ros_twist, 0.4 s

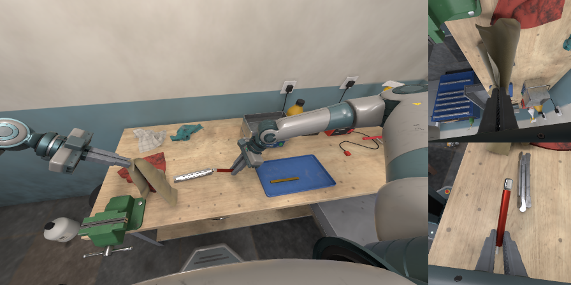R 467 -151 982, -3 41 -91, 100 6 0, 14. L 450 250 1160, 1 -77 -64, 100 1 0, 3. Base. Head -8 48. Camera 133 -10 1576, 66 -9 -75, -14 -99 0

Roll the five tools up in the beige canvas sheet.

right_twist: {linear: {x: 0.000, y: 0.000, z: 0.000}, angular: {x: 0.00, y: 0.00, z: 0.00}}
right_gripper: {position: 0.004}
left_twist: {linear: {x: 0.001, y: 0.007, z: 0.004}, angular: {x: 0.00, y: 0.00, z: 0.00}}
left_gripper: {position: 0.001}
cmd_vel: {linear: {x: 0.000, y: 0.000}, angular: {z: 0.000}}
head: {pan: 0.00, tilt: 0.00}
